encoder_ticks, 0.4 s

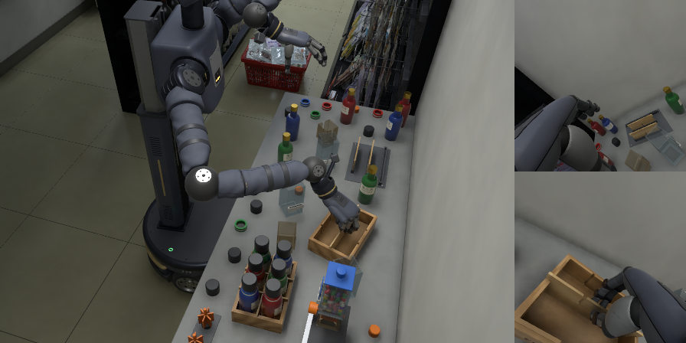R joints 52 65 -59 96 39 -64 61, 598 -425 858, 7 -2 -100, 91 -41 8, 4, tips 15 37 123, 24 56 125, 6 56 125, -10 43 56, -22 42 51. L joints 128 9 -88 119 74 -100 109, 420 -50 1160, 34 1 -94, -94 -3 -34, 96, tips 15 12 123, 21 -106 124, 4 -106 125, -13 -107 122, -28 -104 102. Torso joints 649. Base. Camera 456 -1318 1927, -10 71 -70, 99 16 2
2639,2788,1381,3146,2496,1322,2745,4,15,37,123,24,56,125,6,56,125,-10,43,56,-22,42,51,3505,2153,1049,3401,2887,915,3290,96,15,12,123,21,-106,124,4,-106,125,-13,-107,122,-28,-104,102,649,0,0,2048

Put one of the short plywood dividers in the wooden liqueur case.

2639,2788,1381,3145,2497,1322,2744,20,15,29,124,24,64,125,6,64,125,-10,42,61,-21,39,58,3505,2152,1049,3400,2887,915,3290,96,15,12,123,21,-106,124,4,-106,125,-13,-107,122,-28,-104,102,649,0,0,2048
